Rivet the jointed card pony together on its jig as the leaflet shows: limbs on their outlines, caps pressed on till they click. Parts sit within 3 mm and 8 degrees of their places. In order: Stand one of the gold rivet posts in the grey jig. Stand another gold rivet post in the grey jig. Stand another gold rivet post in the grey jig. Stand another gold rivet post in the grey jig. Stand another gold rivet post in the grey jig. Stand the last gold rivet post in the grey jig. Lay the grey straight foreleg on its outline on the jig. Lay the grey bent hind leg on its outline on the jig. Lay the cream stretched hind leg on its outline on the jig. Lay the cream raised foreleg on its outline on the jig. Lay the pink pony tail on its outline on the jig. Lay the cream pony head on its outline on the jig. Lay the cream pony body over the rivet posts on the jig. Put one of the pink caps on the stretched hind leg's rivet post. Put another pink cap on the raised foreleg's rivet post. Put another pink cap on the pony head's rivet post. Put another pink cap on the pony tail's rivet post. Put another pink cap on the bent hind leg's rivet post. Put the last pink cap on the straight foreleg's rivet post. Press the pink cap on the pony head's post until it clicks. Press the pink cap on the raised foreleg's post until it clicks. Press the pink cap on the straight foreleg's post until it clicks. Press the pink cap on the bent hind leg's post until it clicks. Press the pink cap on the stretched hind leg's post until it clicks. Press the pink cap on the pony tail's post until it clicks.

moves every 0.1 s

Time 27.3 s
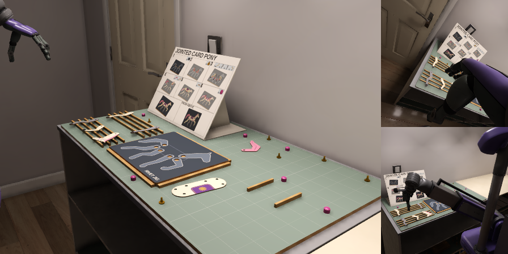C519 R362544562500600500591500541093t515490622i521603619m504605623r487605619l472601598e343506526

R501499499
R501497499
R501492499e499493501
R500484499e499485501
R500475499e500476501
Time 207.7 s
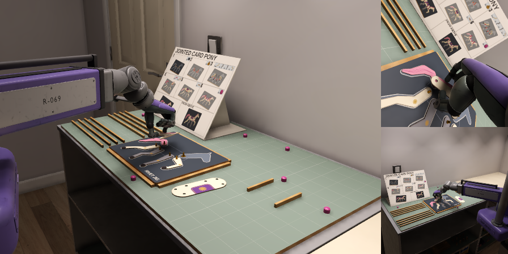C519 R480599513516599494557496582006t518528605i518566605m506532574r492529567l483531559e446548470

R536500471499469497500
R535500470500469496500
R535501471500468496500
R533503472500469496500
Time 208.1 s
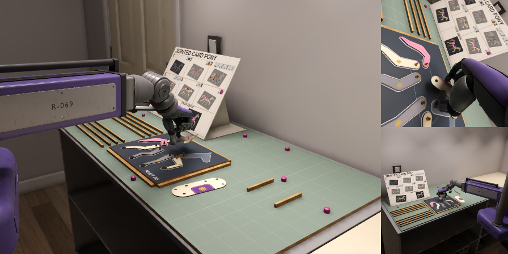C519 R494599503521598501520495598006t518528605i518566605m506532574r492529567l483531559e463549456

R530504474500471496500
R523504479501477497500
R517504484501483498500
R509502491500491499500
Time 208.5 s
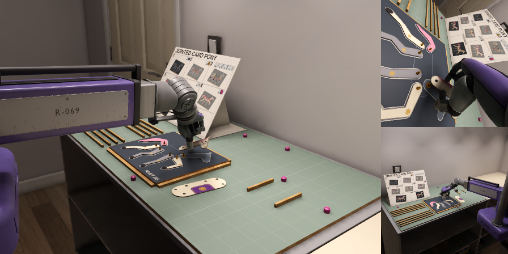C519 R502601496524597508492493599006t518528605i518566605m506532574r492529567l483531559e477550448

hold
R501499498500499500500
hold
hold
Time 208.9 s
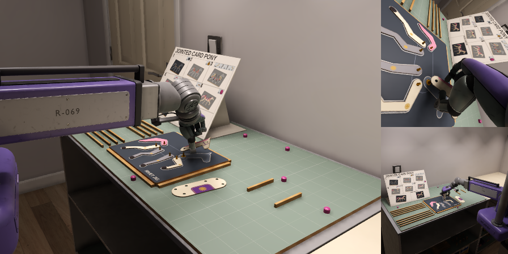C519 R503601496523597509490493599006t518528605i518566605m506532574r492529567l483531559e479551447

hold
R498503499497500502500
R497507500495500503500
R498509500496500503500
R499508500
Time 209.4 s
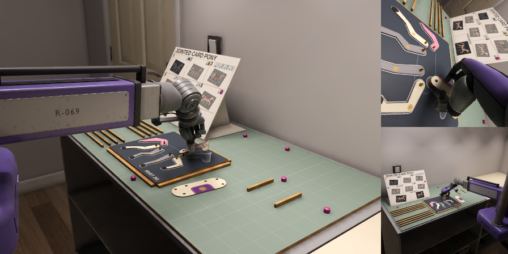C519 R502603496521598504490498599006t518528605i518566605m506532574r492529567l483531559e479551450

R500506499
R500504499
R500502498500500502500
R501502498500500504500
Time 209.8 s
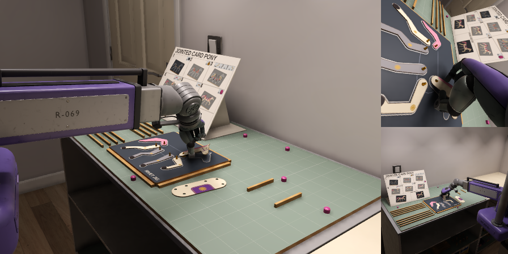C519 R502605496520598504490498600006t518528605i518566605m506532574r492529567l483531559e480553450

R502502499499500510500
R503503499499500515500
R503503499499500518500
R502503499499499516500
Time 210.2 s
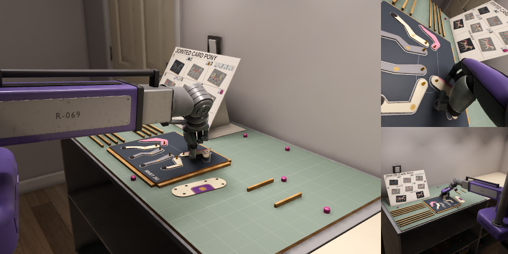C519 R502607496504600503491497600006t518528605i518566605m506532574r492529567l483531559e487554451

R501502499499500511500
hold
hold
hold
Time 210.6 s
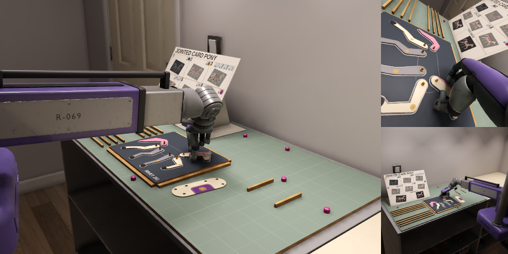C519 R502608496494600502491498600006t518528605i518566605m506532574r492529567l483531559e492555452

R499500499500499500500t500505497i501493497
R499501499501498500500t500507497i501492497m500500501r499500500
Rt500502499i500497499m500500501r499500500l500500501
R500500499t500499500i500501500m500500499r500500499l500500499
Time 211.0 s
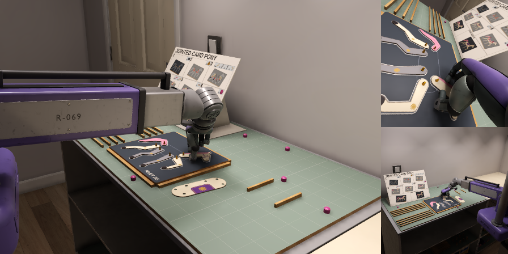C519 R502608496494600503489497599006t518528605i518566605m506532574r492529567l483531560e492556452

Rm500500499r500500499l501500500
Rt500498500i500501500l501500500
Rt499497500i499504500m500501505r500500503l500500502
Rt499494500i499507500m500502508r499502505l499501505
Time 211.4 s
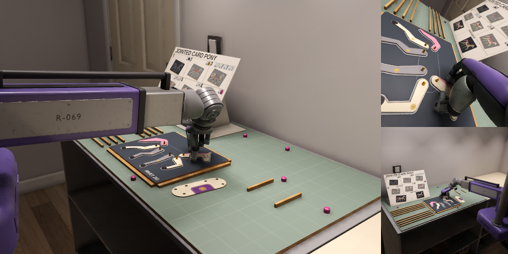C519 R502608496494600503489497599011t517525604i517569605m507533576r492529568l483531560e492556452

Rt499496500m500503509r499501506l500500505
Rm500502507r499502505l500500506
Rr500501503l500500505
Rm500501503r500501503l500500504
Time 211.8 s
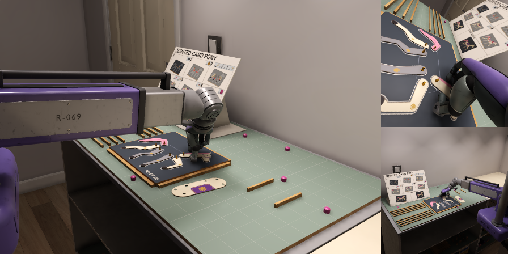C519 R502608496494600503489497599017t517522604i517574605m507535585r491532575l482531567e492556452

R500496499m500501502l500501502
R500492499r500500502l501501502
R500486499l501501502
R500483496t500498501i500502500l500501502
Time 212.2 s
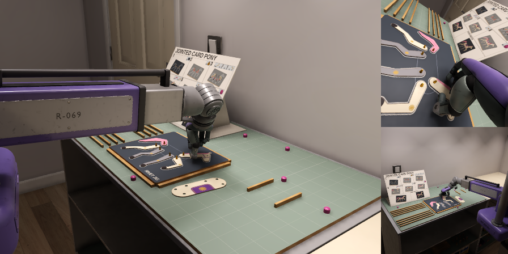C519 R502605496494600503489497599018t517522604i517574605m507536586r492532578l482532569e492554452

R501483486499497499500t499495502i499505500r500500501
R503486473499494499500t498491504i498508504
R505490459499490499500t499493504i499507505m500500501
R506493449499488498500i499504504
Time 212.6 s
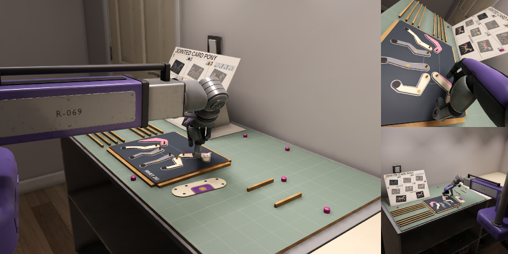C519 R503600486495600501481498598031t515513609i515582609m507536587r492532578l482532570e493549446

R507496441498486498500
R508499437498485497500
R508502439498485498500
R507504446499486498500
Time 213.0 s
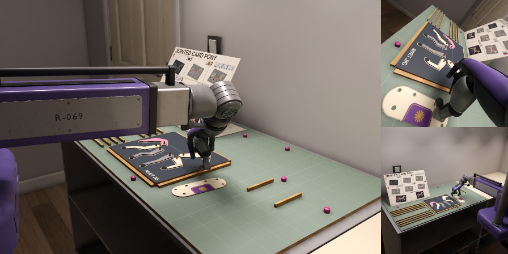C519 R506600463499600499463500593032t516513609i515583610m507536587r492532578l482532570e498548430

R505506457499489498500
R504506468499492499500
R502504481
R501501491499498500500
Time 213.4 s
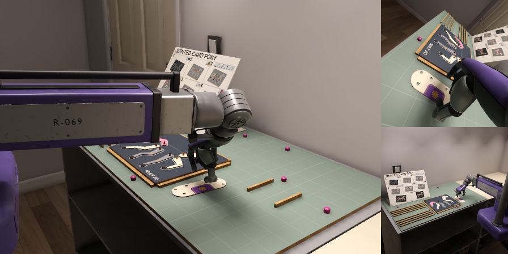C519 R508602453500600499455501589032t516513609i515583610m507536587r492532578l482532570e500550421

hold
hold
hold
R499509500
R499519500
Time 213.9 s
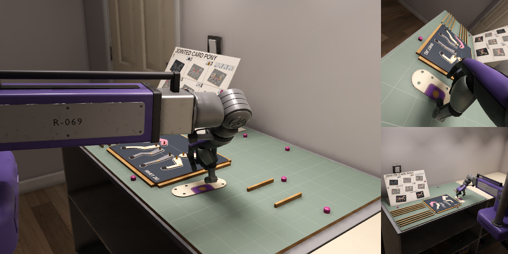C519 R508603452501600498454502589032t516513609i515583610m507536587r492532578l482532570e500550421

R499522500
R500517500t500502498i501498498
R500511500t500505497i501495495
R500507499t501505497i501495495
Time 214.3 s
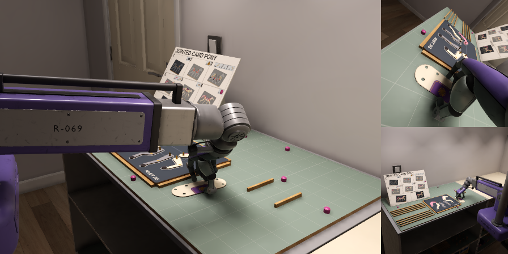C519 R508610453500600498454502589028t516515608i516580608m507536587r492532578l482532570e501556421

R500504499t501505498i501496497
Rt501500500i500496499
R499502499t500501500i500499500
Rt500504499i500496499m500500498r500499498l501500499
R499499499t501506499i501494499m500498496r500499496l502499496
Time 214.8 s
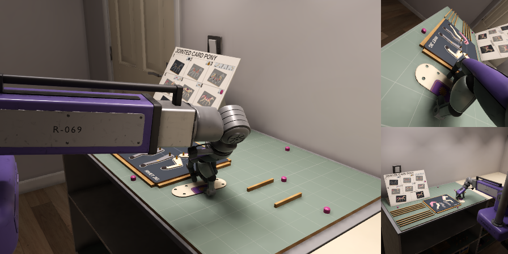C519 R508611453501600499455501589025t516517606i516579605m507536587r492532578l482532570e501557421

R499497499m500498496
Rm500498496r500499496l502499496
R500497499t500506499m500498496r500499496l501499496
Rm500498496r500499496l501499496
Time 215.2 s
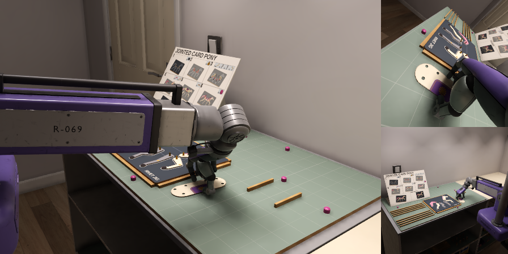C519 R508611453501600498454502589024t517517607i516579605m507533581r492530574l483531564e500556421

Rm500499496r500499496l501499496
Rm500499496r500499496l501500497
R500494500m500499496r500499496
R500485500m500499496r500499496l500500498
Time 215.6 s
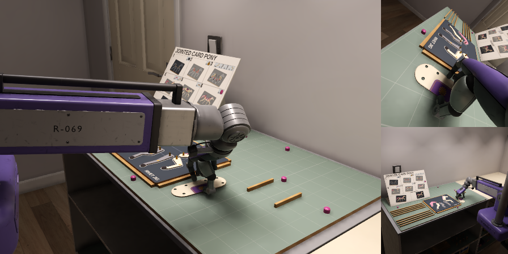C519 R508610453501600498454502589023t516517607i516579605m507532576r492529569l484530560e500556421

R505475499500496500500
R513468497500490500500m500500497r500500496l500501499
R523473496500482500500
R531489496500476500500
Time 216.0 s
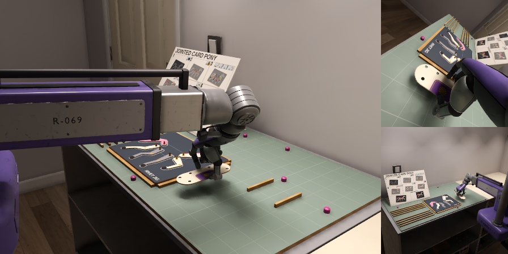C519 R512600452501600499445502583023t516517607i516579605m507531572r492529566l483531557e506548422

R532504496499475500500m500501498r500500497l500500499
R527512496499479500500
R518511497500486500500
hold
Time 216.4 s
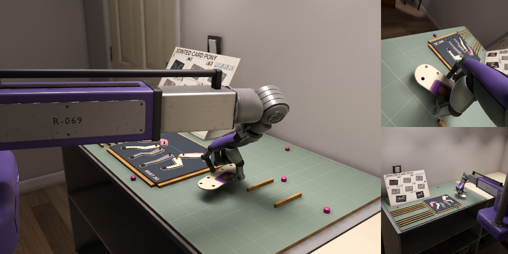C519 R522603451501600499424502565023t516517607i516579605m507532570r492529564l483531556e522550427

hold
R499499499
hold
hold
hold
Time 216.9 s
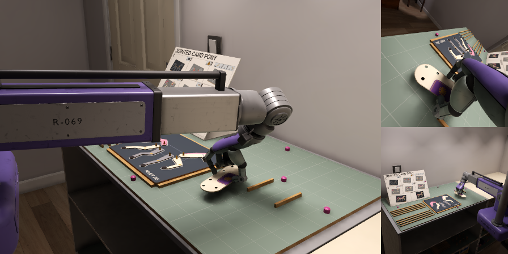C519 R523603451501600499423502564023t516517607i516579605m507532570r492529564l483531556e522551428

R500509500
R500517500
R500520500
R499515499
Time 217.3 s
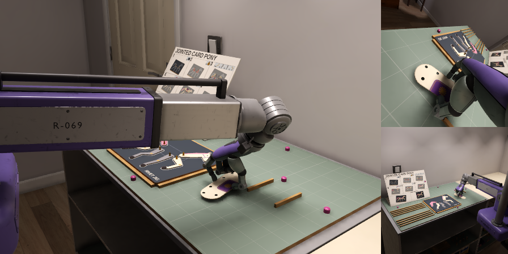C519 R523609451501600499423502564023t516517607i516579605m507532570r492529564l483531556e523555428

R499509499
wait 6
R499499499
hold
hold
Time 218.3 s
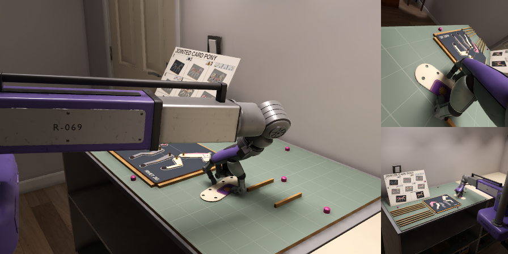C519 R523611451501600499423502564023t516517607i516579605m507532570r492529564l483531556e522557428

R500498499t500503499i501497499
R500497499t501500500i499500500r500500501
Rt500499500i500501501r500499500
R499498499t499498501i499501502r500500499
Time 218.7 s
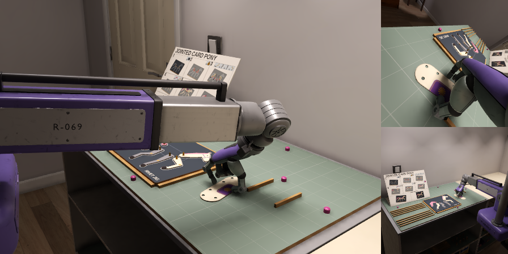C519 R523610451501600499423502564024t517517607i516579606m507532570r492528565l483531556e523556428

R499498499t499496502i500503504m500500504r500500502l500500502
Rt499495504i499504506m500502509r499501505l500500508
R500495499t499496504m500502511l500500507
R500492499m500503510r499502509l500501509
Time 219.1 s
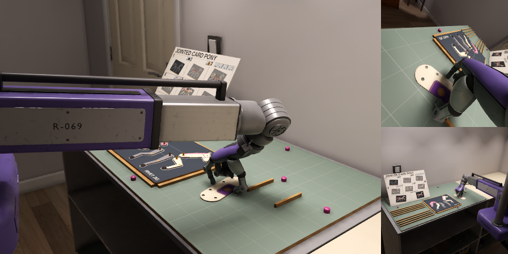C519 R523609451501600499423502564032t515512611i515583612m507534580r492529571l483530562e522556428

R500487500
R500484500500501500500t500501499i500500499m500502505r500502506l500502507
R502487501500507500500t500504499i500496500m500501502r500501502l500501504
R504493501500514500500t500501498i500499498m500501502r500501501l500501503
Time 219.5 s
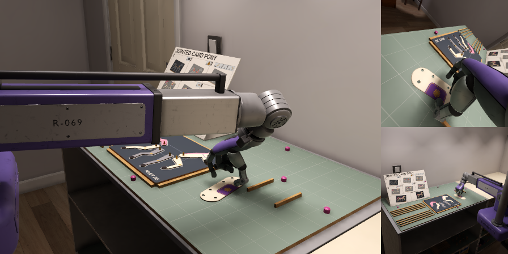C519 R523605452501600498427502568030t515513611i515582612m507536586r491531578l482532569e522552427

R507496502500522500500t500503500i500496500m499500500r500500499l500501501
R509497503500527500500t500506499i501493499m500498496r500499496l501500498
R510497503500531500500t500499499i500501499m500500501r500500499l500500501
R511497503500532499500r500500501
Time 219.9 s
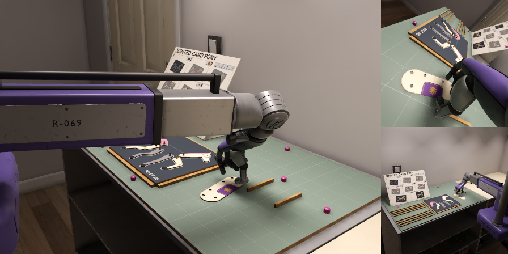C519 R527604453500600498455502589027t515516610i515579611m506536585r491531577l482532569e520551423

R510497502501532499500r500500501
R510497503501532499500i500502500l500501501
R508497503501533499500
R507497503500533499500
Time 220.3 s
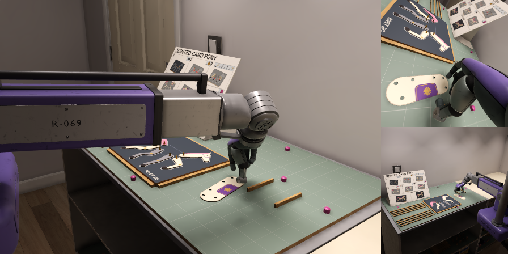C519 R530603455500600498495502600031t515513609i515582610m506536587r491531578l482532570e513550420

R506497502500533499500
R505498502500533499500
R504498502500533499500
R502499503500533499500
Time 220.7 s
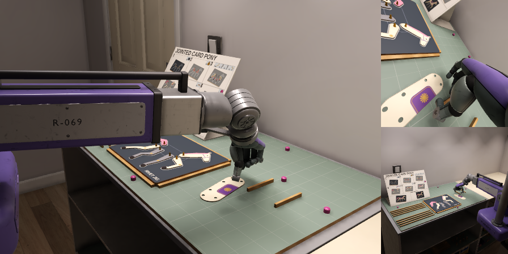C519 R532603456499600498537503593031t515513609i515582610m506536587r491531578l482532570e504550420

R501499503500532499500
R500499502500533499500
R498499502500533499500
R497499501500533499500
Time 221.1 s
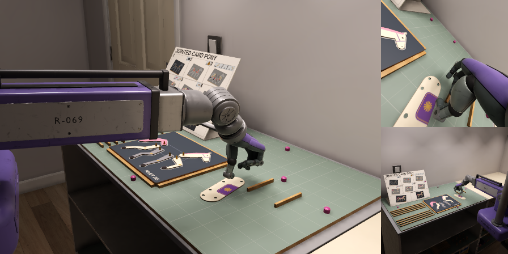C519 R532602457498600499572503569031t515513609i515582610m506536587r491531578l482532570e495549424

R495499501500532499500
R494499500500532499500
R493499500499532499500
R492499499499532499500
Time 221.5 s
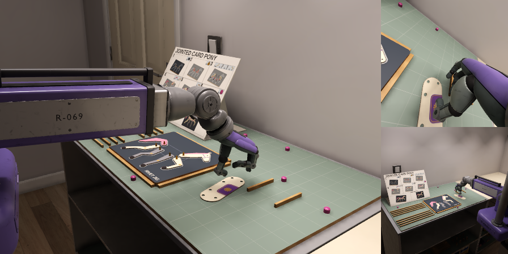C519 R530602457498600499594502535031t515513609i515582610m506536587r491531578l482532570e486549430

R491499498499533499500
R490499496500533500500
R489500495499533500500
R489500494499533500500
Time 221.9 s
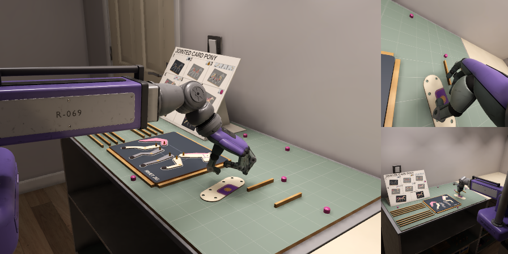C519 R527602456498600501600502493031t515513609i515582610m506536587r491531578l482532570e480549438

R489500493499533500500
R489499492499533500500
R490499492499531500500
R491499493499529500500
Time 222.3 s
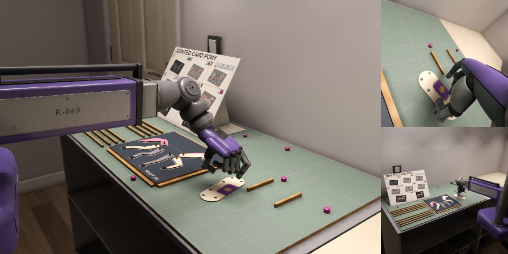C519 R523602453499600501589502454031t515513609i515582610m506536587r491531578l482532570e478549445

R492499493499523500500
R494499494499518500500
R496500496499510501500
hold
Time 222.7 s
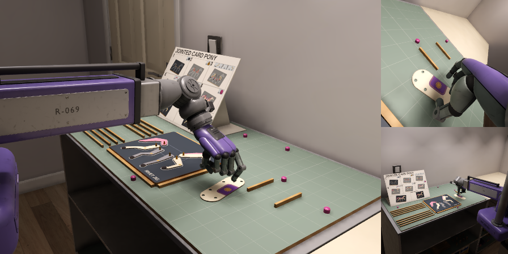C519 R521602452499600501577501436031t515513609i515582610m506536587r491531578l482532570e479550449

hold
R500499499500500500500
hold
R500502499500501500500
R500508498500502500500
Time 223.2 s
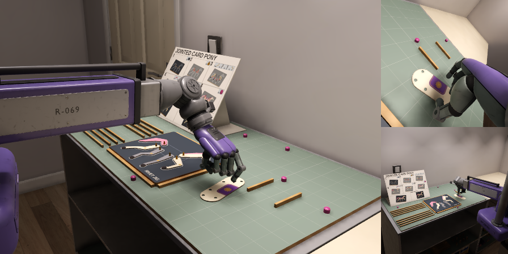C519 R521603452499600501576502436031t515513609i515582610m506536587r491531578l482532570e479550450

R500514498
R500516498
R500515499500501500500
R500512499
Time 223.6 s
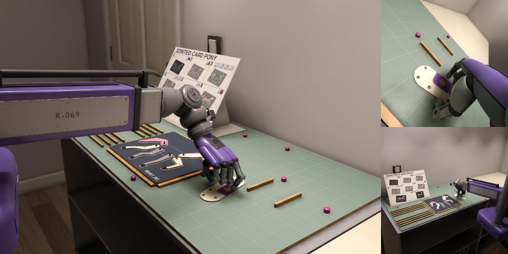C519 R521609452499600501575501434031t515513609i515582610m506536587r491531578l482532570e480554450

R500509499t501504497i501497495
R500506499t501505497i501495495
R500504499t501505497i501495496
R499503499t501505498i501495499
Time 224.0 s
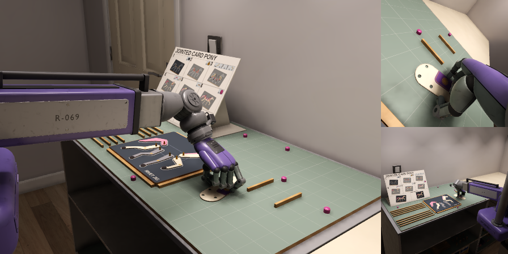C519 R521611452499600500575501434025t516517606i516579605m506536587r491531578l482532570e480557450

Rt501500500
Rt500502500i500497500m500500499l501500500
R500501499t499505499i500494498m500498496r500499496l501499497
R500498499i500494498l502499496
R500497499t500506499m500498496r500499496
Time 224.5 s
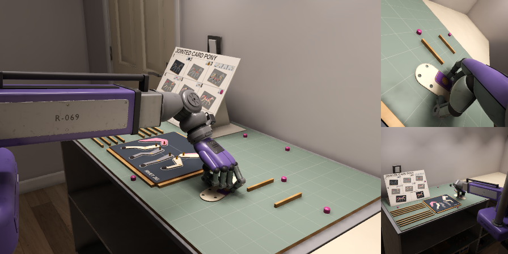C519 R521611452499600500575501434024t516518607i516579605m506535584r492531576l482532568e480557450

Rm500498496r500499496l502500496
R500498499m500498496r500499496l501499496
Rm500499496r500499496l501499496
Rm500499496r500499496l501499496
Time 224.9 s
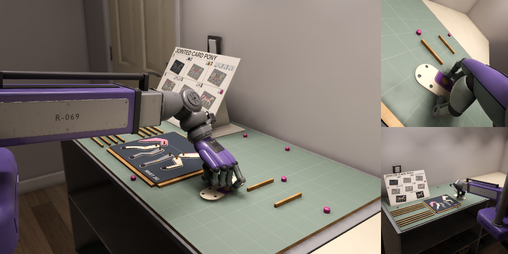C519 R521610452499600500575501434023t516518607i516579605m506533579r492529572l483531563e480556450

R500497499m500499496r500499496l501500497
R500489499m500499496r500499496l500500497
R499479502501498500500m501499496r500499496
R494470512501491500500
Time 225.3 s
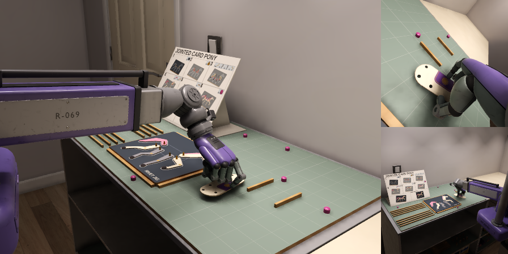C519 R521607452499600501576502435022t516518607i516579605m507531574r492528567l483530558e480553450

R488468525500483500500m500500497r500500497l500501499
R481477539500475500500
R477489548500470500500
R474498551501467500500m500501498r500501498
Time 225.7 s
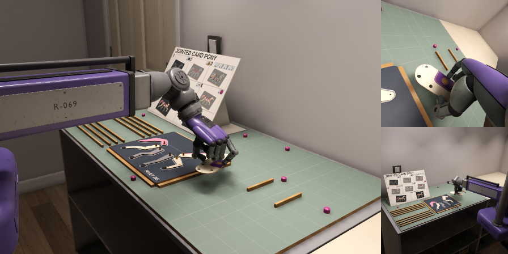C519 R515598465498600500591502458023t516518607i516579605m507532571r492528565l483531557e472546455

R472500551501465500500
R469500548502465500500
R467500545502466500500
R465500542502466500500
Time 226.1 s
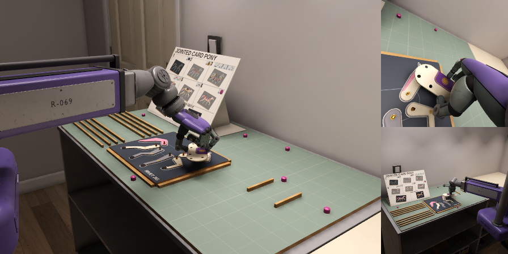C519 R504598483499600500600501501023t516518607i516579605m507532570r492529564l483531557e462546459

R465501540502466501500
R464504536501467501500
R466508532501470501500
R472510526501475501500
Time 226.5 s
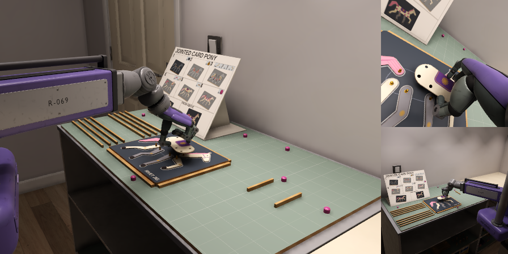C519 R491600497498600499591502541023t516518607i516579605m507532570r492529564l483531557e454547462

R479510519502481501500
R488506510502489501500
hold
hold
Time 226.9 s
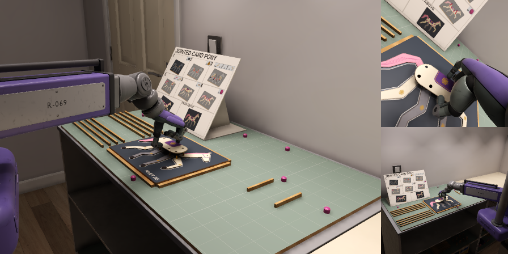C519 R485602503498600500582502557023t516518607i516579605m507532570r492529564l483531557e452550462

hold
hold
hold
R500503499501499501500
R501506499502499502500
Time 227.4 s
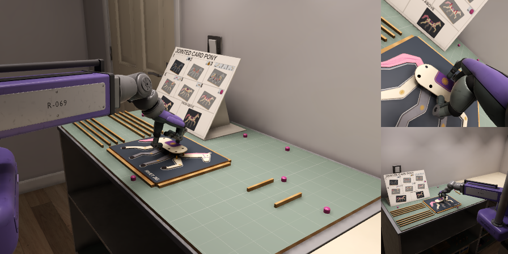C519 R485603503497600501582502557023t516518607i516579605m507532570r492529564l483531557e452550462

R501507499
R501506499
R500505500
R500505499
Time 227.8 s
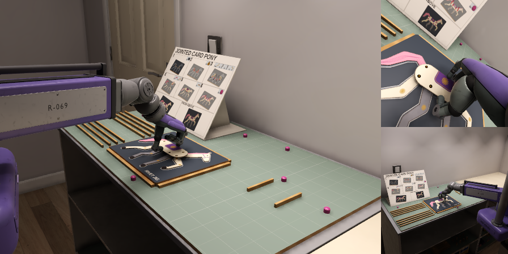C519 R485606503496600502582502558023t516518607i516579605m507532570r492529564l483531557e453552462

R499503499500499500500
R499502499
R500501500
R501501499501501500500
